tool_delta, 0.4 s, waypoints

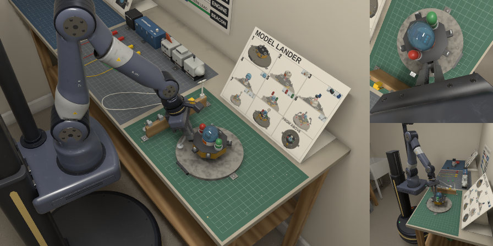R 12 1006 873, 34 94 -4, -14 0 -99, 14. Base. Camera 1096, 0 74 68, 100 1 0

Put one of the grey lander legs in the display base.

R497500509499499501486 B501500500
